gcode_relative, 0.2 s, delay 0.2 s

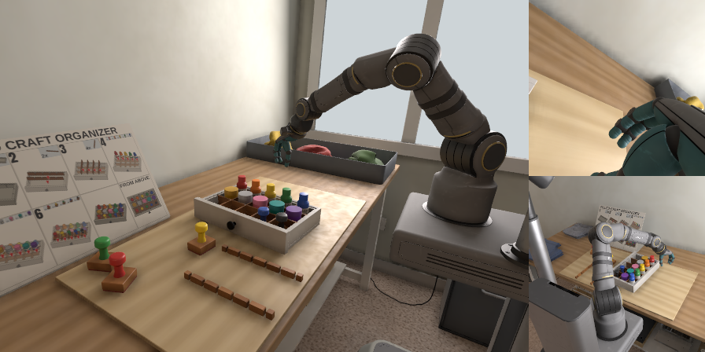R 570 -36 140, 1 0 -100, 86 -51 0, 40, tips 12 13 104, 18 66 105, 3 65 105. Base. Camera 123 840 421, 48 -82 -32, -86 -52 4

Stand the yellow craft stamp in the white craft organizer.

G91 G1 X0.0 Y0.5 Z0.0 A0.0 B0.0 C0.0 S40.1
M100 (base) 0.0 27.3 0.0
